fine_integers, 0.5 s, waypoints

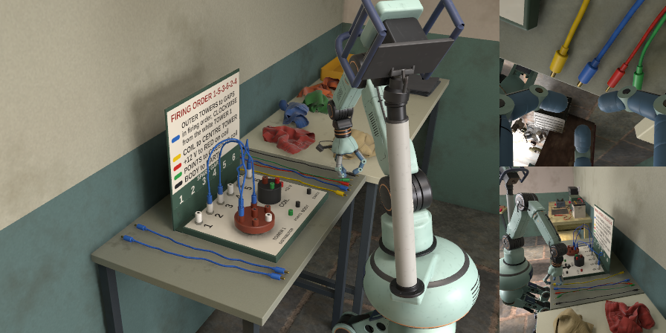R 234 -335 67, -23 7 -97, -16 -99 -4, 36, tips 0 -26 133, 22 13 133, -22 13 133. Base. Camera -289 1432 1048, 41 -78 -47, -88 -47 0
23352,-33523,6652,-30564,2381,3642,3568,0,-2581,13276,2229,1308,13276,-2245,1284,13255,0,0,0

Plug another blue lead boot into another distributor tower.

23357,-33748,3304,-30659,2345,3612,3578,0,-2648,13274,2240,1309,13269,-2254,1291,13248,1,2,2
